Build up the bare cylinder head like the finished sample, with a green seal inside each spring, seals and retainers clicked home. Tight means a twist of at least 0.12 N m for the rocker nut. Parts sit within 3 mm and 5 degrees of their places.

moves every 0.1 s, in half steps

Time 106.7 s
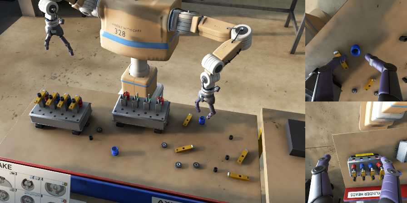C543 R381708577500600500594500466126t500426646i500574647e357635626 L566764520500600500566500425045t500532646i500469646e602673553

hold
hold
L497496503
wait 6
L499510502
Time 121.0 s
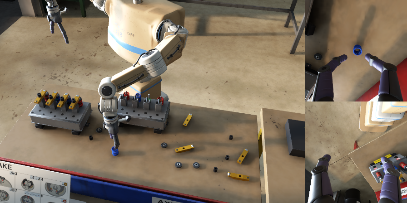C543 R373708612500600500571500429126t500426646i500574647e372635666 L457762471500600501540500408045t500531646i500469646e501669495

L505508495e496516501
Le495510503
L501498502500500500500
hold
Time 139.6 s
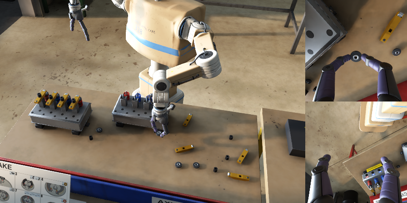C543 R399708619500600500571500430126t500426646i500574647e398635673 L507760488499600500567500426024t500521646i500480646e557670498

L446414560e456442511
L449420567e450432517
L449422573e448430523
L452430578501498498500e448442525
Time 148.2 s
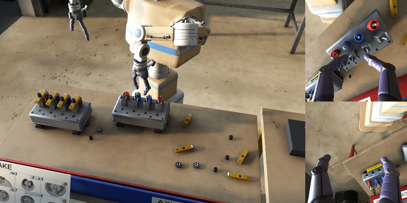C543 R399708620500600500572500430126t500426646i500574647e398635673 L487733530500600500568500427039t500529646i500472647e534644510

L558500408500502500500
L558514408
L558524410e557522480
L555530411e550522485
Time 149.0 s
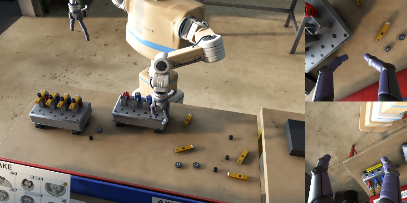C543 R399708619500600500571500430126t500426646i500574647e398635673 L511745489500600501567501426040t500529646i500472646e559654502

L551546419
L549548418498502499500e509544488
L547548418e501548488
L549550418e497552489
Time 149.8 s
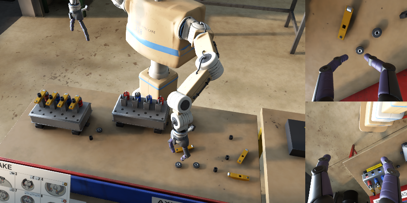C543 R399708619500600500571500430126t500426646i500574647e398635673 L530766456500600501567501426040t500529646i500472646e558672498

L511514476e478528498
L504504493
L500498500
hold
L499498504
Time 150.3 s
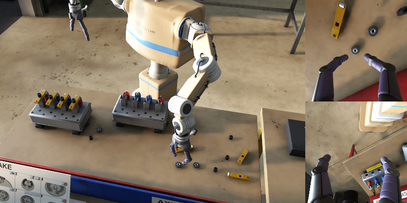C543 R399708619500600500572500430126t500426646i500574647e398635673 L531767453500600500567500426040t500529646i500472646e556676498

hold
hold
hold
L498496506
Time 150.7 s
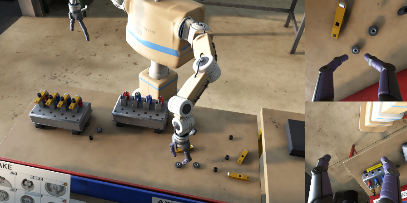C543 R399708619500600500572500430126t500426646i500574647e398635673 L531767453500600500567500426040t500529646i500472646e556676498

L498494508
hold
hold
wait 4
L501512502
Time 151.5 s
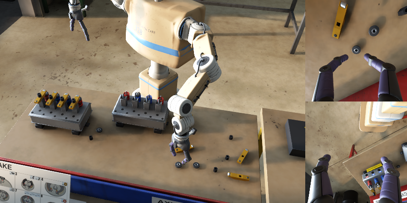C543 R399708619500600500571500430126t500426646i500574647e398635673 L531767454500600500567500426040t500529646i500472646e556676498

L501530502
L501540502
L501542504
L501536504
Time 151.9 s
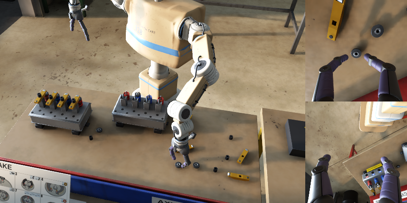C543 R399708619500600500571500430126t500426646i500574647e398635673 L531775454500600500567500426040t500529646i500472646e554681498

L501526504
L501514502
hold
hold
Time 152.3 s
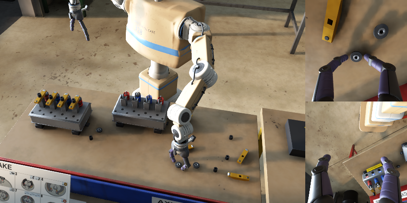C543 R399708620500600500572500430126t500426646i500574647e398635673 L531779454500600500567500426040t500529646i500472646e553683498

L501502502
hold
hold
Lt500495500i500504500
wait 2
Lt500495500i500504501
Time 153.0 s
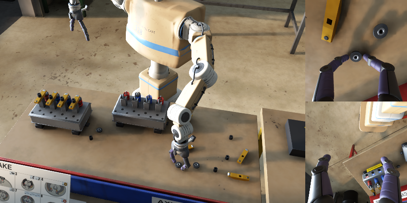C543 R399708619500600500572500430126t500426646i500574647e398635673 L531779454500600500567500426036t500526646i500474646e553683498

Lt500495500i500504501
Lt500495500
Lt500494500i500505500
Lt500494500i500505500
Lt500497499i500504499
Lt500492497i500513496
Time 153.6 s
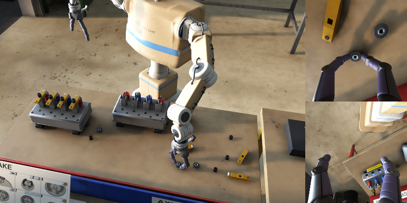C543 R399708620500600500571500430126t500426646i500574647e398635673 L531779454500600500567500426028t500521647i500476647e553683498

Lt500486494i500521492
Lt500484494i500523491
L500494506
L500482508
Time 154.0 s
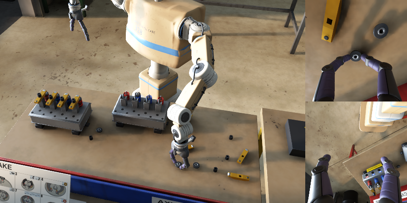C543 R399708619500600500571500430126t500426646i500574647e398635673 L531779454500600500567500426024t500520646i500479646e553683498

L496460514t500488496i500519494
L491440526t500493498i500512497
L484428545t500494498i500510497
L477424562t500493498i500511497
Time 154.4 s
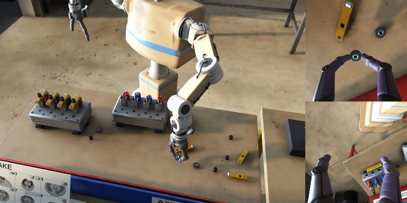C543 R399708619500600500571500430126t500426646i500574647e398635673 L529769459500600500567500426025t500520646i500478646e560676498

L472426573t500491497i500514496
L468430578t500489496i500516494e521460506
L467432584t500488496i500518494e509454506
L464436586t500486495i500520493e498448508
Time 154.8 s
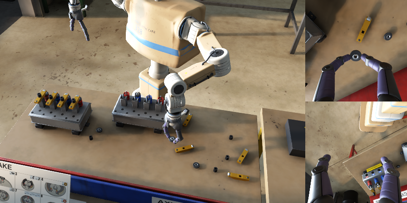C543 R399708619500600500571500430126t500426646i500574647e398635673 L522754474500600499567499426024t500520646i500479646e567667499

L465440590t500485494i500522491e494450509
L465442590e485448510
L463446591e476450510
L463450591e470448512
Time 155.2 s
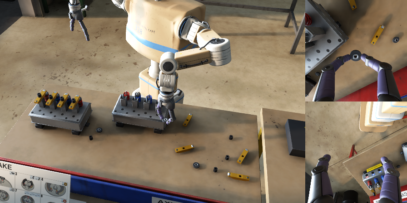C543 R399708619500600500571500430126t500426646i500574647e398635673 L516744490500600499567499426024t500520646i500479646e565656501

L463452591502498501500e465452513
L462456593e459460514
L461464597e451468514
L459472599e440470515
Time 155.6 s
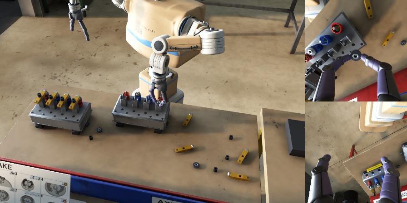C543 R399708620500600500571500430126t500426646i500574647e398635673 L506734512500600498567499426023t500519645i500479646e557647504

L459486599
L461506597
L469522585
L477530560
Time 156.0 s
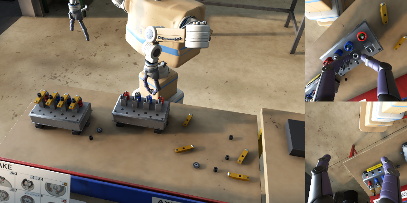C543 R399708620500600500571500430126t500426646i500574647e398635673 L499734530500600499567499426023t500519645i500480646e543644507

L486528538
L496516515502498501500
Lt500491497i500514496
L501498502502500501500t500495499i500508498
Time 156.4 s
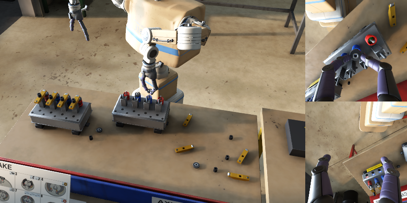C543 R399708620500600500572500430126t500426646i500574647e398635673 L496739535500600500568500427023t500519645i500480646e537647508

hold
Lt500494498i500509497
hold
hold
L504498501
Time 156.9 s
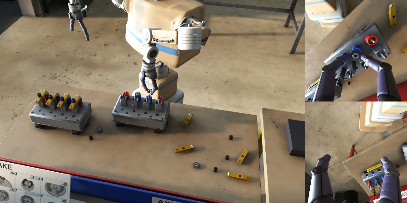C543 R399708620500600500571500430126t500426646i500574647e398635673 L496739535500600500568500427024t500520646i500479646e537647508

L504500499
hold
L502498499
hold
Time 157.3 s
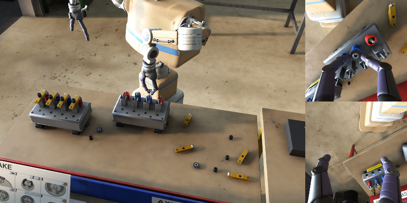C543 R399708620500600500571500430126t500426646i500574647e398635673 L497739535500600500568500427024t500520646i500479646e537647507

hold
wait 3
L501498498
L497500495
L497502495
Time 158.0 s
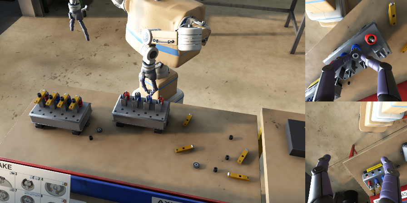C543 R399708620500600500571500430126t500426646i500574647e398635673 L496739534500600500568500427024t500520646i500479646e537647507

L501504498
L502508501
L501514502
L501522502
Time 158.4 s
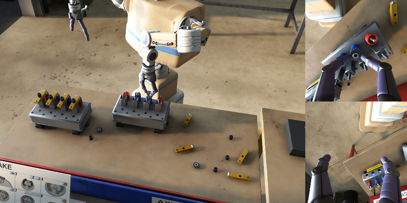C543 R399708620500600500571500430126t500426646i500574647e398635673 L496742534500600500568500427024t500520646i500479646e536649507

L502526501
L502520501e490510499
L502510501
hold
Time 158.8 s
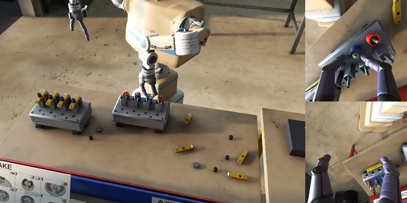C543 R399708620500600500571500430126t500426646i500574647e398635673 L496746534500600500568500427024t500520646i500479646e535651506

L503500503
hold
L502498501
Lt500495498i500507498
Lt500498500i500502500
Lt500501500i500499500
Lt500503500i500497500
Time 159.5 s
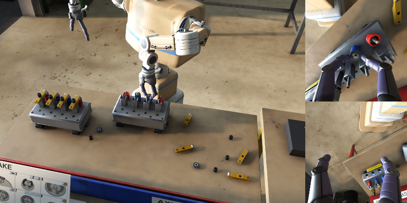C543 R399708620500600500571500430126t500426646i500574647e398635673 L496746534500600500568500427027t500521646i500478646e535651506

Lt500505500i500496500
hold
Lt500503500
Lt500502500
hold
L505490504i500499500
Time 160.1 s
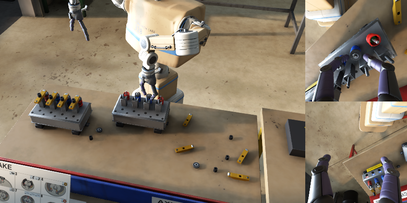C543 R399708620500600500571500430126t500426646i500574647e398635673 L496746534500600500568500427036t500527646i500474646e535651506

L507484506
L507482506
L505484505
L503488503
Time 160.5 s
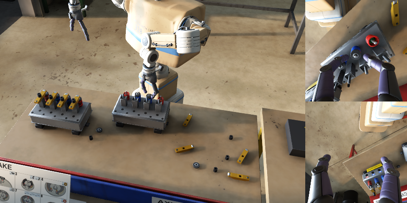C543 R399708620500600500572500430126t500426646i500574647e398635673 L497743535500600500568500426036t500527646i500474646e536649507

hold
hold
hold
Lt500488500i500512500
hold
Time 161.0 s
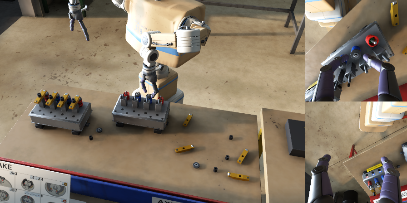C543 R399708620500600500571500430126t500426646i500574647e398635673 L497743535500600500568500427032t500524646i500476647e536649507

Lt500498499i500503499
Lt500494498i500509497
Lt500497499i500503499
Lt500492499i500509498
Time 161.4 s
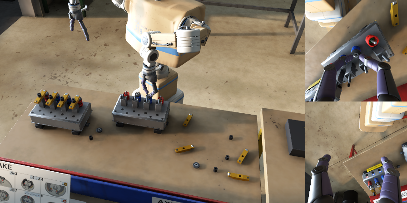C543 R399708620500600500572500430126t500426646i500574647e398635673 L497743535500600500568500427014t500516645i500485645e536649507

Lt500492497i500511496
Lt500492497i500512495
L501502502t500505502i500495503
L501508502i500491504
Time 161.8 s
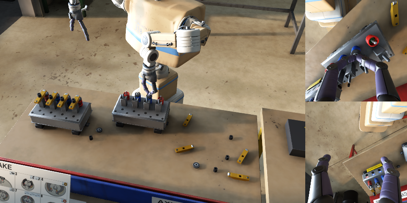C543 R399708620500600500571500430126t500426646i500574647e398635673 L496743535500600500568500427000t500509643i500493643e536649507

L502512501i500492504
L502512501
L502518501i500496502
L504522501t500503502
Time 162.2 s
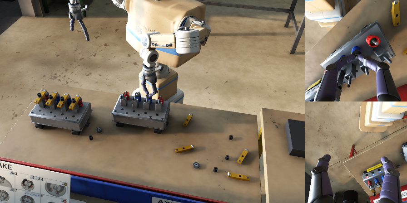C543 R399708620500600500571500430126t500426646i500574647e398635673 L496744535500600500568500427008t500513644i500489645e535650507

L504522499i500494503
Lt500501501i500500501
Lt500496499i500507498
Lt500493497i500513495
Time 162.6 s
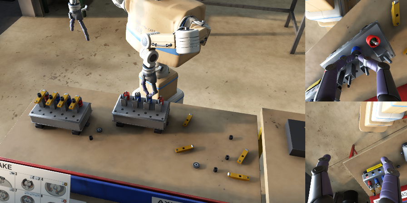C543 R399708620500600500572500430126t500426646i500574647e397635673 L496744535500600500568500427007t500513644i500489644e535650507

hold
Lt500497500i500506499
Lt500499501i500503500
L504510501t500501502i500501501
L504494501t500507502i500494502
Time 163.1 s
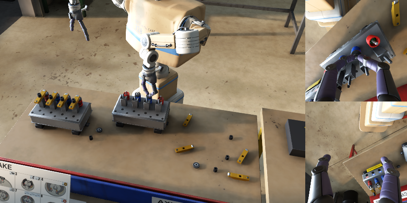C543 R399708620500600500571500430126t500426646i500574647e398635673 L496744535500600500568500427006t500512643i500490644e535650506

L504480501t500514503i500485503
L504472501t500515502i500483502
L503464503499502502500t500510501
L503454503500504500500
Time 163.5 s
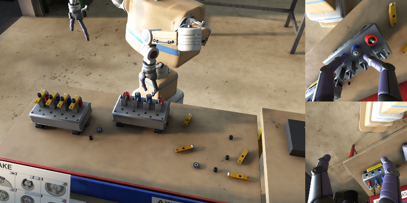C543 R399708620500600500571500430126t500426646i500574647e398635673 L497739535500600500567500426038t500528646i500473646e537647507

L501450502500506500500
L500454500500508500500
L502468501e509478511
L502482501500504500500
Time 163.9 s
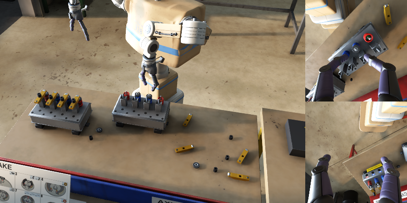C543 R399708620500600500571500430126t500426646i500574647e398635673 L497731535500600500564500423040t500529646i500472646e540642509

hold
L502496501
hold
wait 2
B503498500
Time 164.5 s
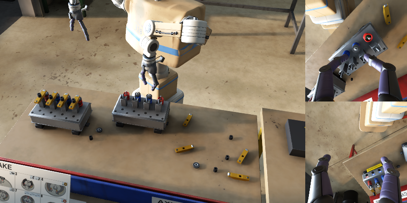C543 R399708620500600500572500430126t500426646i500574647e398635673 L497730535500600500563500423040t500529646i500472646e541641510

B511493501
B521485502
B529480503
B531479503
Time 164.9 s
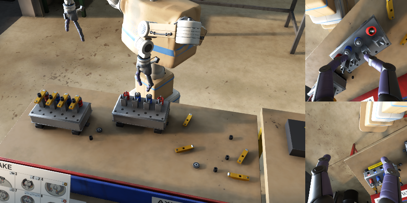C543 R391708617500600500572500430126t500426646i500574647e388635670 L488730533500600500564500423040t500529646i500472646e532641508

B529481502
B520486502
B509494501
hold
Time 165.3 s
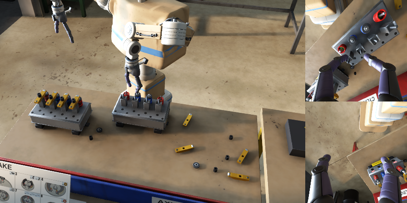C543 R379709614501600500572500431126t500426646i500574647e378635668 L477730531500600500564500423040t500529646i500472646e523641506

hold
hold
hold
hold
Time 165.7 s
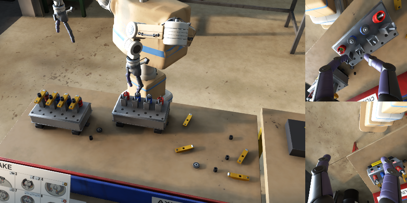C543 R380708614500600500572500431126t500426646i500574647e378635668 L478730531500600500564500423040t500529646i500472646e523641506

hold
hold
L493494496
L476492487
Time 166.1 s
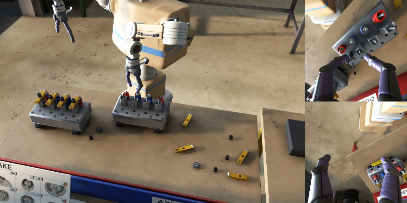C543 R380708615500600500572500431126t500426646i500574647e378635668 L478730531500600500564500423040t500529646i500472646e522641506

L457500476500504500500
L439514465500508500500
L428532460500512500500
L421548456499514502500
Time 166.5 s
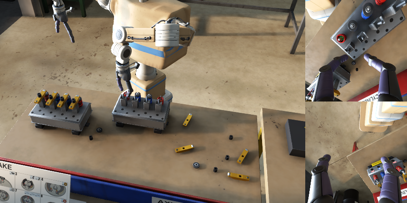C543 R380708614500600500572500431126t500426646i500574647e378635668 L465733524501600501560500420040t500529646i500472646e513644507

L421558456499516502500
L423568456498516501500e427546517
L430572460497514503500e428550522
L431576463497514503500e431558525
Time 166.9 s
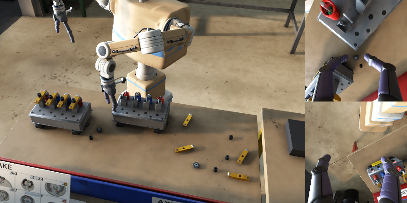C543 R380708614500600500572500431126t500426646i500574647e378635668 L451745515501600501552500415040t500529646i500472646e498654511

L437580466499514504500e432568529
L441580467499514502500e435578532
L453564475497512503500e450574530
L465550482497510503500e461564529
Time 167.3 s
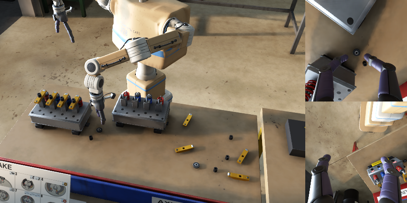C543 R380708615500600500572500431126t500426646i500574647e378635668 L436763508501600501542500409040t500529646i500472646e485668517

L484526489e478542519
Re500498494 L495508495e487522509
hold
L502498501500500500500
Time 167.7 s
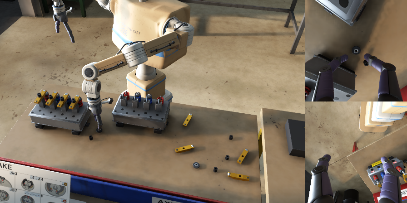C543 R380709615500600500572500431126t500426646i500574647e378635668 L433767506500600500540500409040t500529646i500472646e483674519

L502494501
hold
hold
hold
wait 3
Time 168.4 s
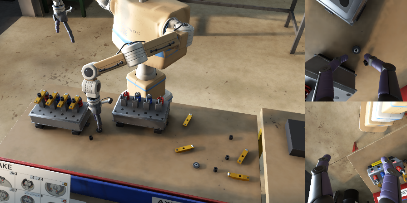C543 R380708615500600500572500431126t500426646i500574647e378635668 L433767506500600500540500409040t500529646i500472646e483674519

L504512501
L504530499
L506542500
L504544501
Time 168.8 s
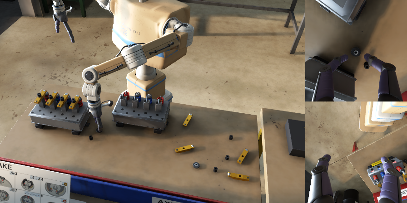C543 R380708615500600500572500431126t500426646i500574647e378635668 L433773506500600500540500409040t500529646i500472646e482678520

L504536501
L504526501
L504514501
L504506501
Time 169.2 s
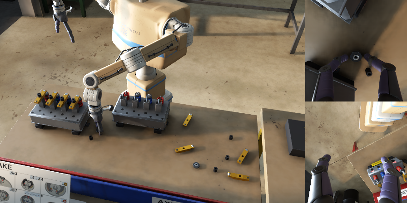C543 R380708615500600500572500431126t500426646i500574647e378635668 L433779506500600500540500409040t500529646i500472646e481683522

hold
hold
Lt500495500i500504500
hold
